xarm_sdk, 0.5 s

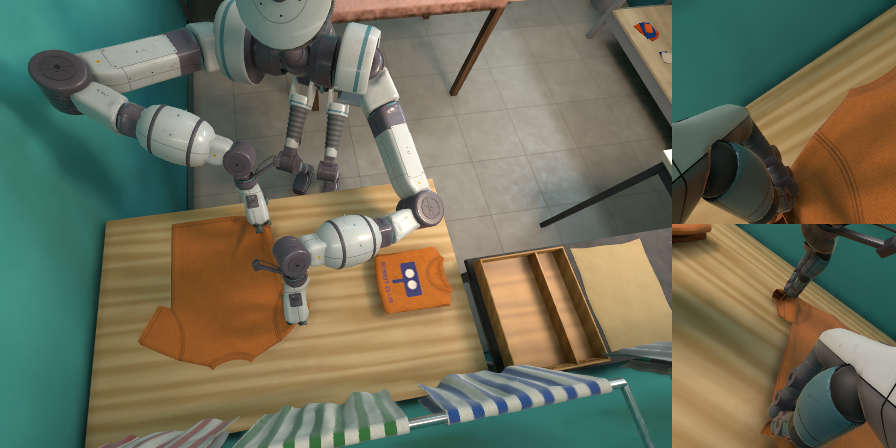R 591 -2 826, 0 -1 -100, 92 40 -1, 0, tips 21 49 153, 31 61 155, 6 62 153. L 845 186 826, 0 0 -100, -91 -40 0, 0, tips 20 -51 153, 31 -60 154, 6 -62 154. Base. Camera 885 291 1814, -33 -5 -94, -24 97 3
right.set_servo_cartesian([591.0, -2.5, 826.5, -179.7, 0.4, 113.5])
right.set_gripper_position(0)
right.move_thumb(21.4, 48.5, 153.4)
right.move_index(31.4, 61.3, 154.6)
right.move_middle(5.9, 62.1, 153.5)
left.set_servo_cartesian([844.9, 186.1, 826.0, -179.8, 0.1, -66.1])
left.set_gripper_position(0)
left.move_thumb(19.9, -50.9, 153.0)
left.move_index(30.8, -59.8, 154.1)
left.move_middle(6.3, -62.1, 153.7)
base.move(0.0, 0.0, 0.0)

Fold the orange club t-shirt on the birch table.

right.set_servo_cartesian([591.9, -6.2, 833.7, -179.7, -2.4, 113.5])
right.move_thumb(26.1, 82.7, 137.9)
right.move_index(27.8, 39.3, 143.9)
right.move_middle(6.7, 52.6, 148.5)
left.set_servo_cartesian([848.1, 179.3, 845.5, -180.2, 1.3, -66.1])
left.set_gripper_position(3)
left.move_thumb(26.0, -84.3, 137.6)
left.move_index(27.8, -38.0, 143.1)
left.move_middle(6.9, -53.2, 148.8)
base.move(-0.2, 0.1, 0.0)
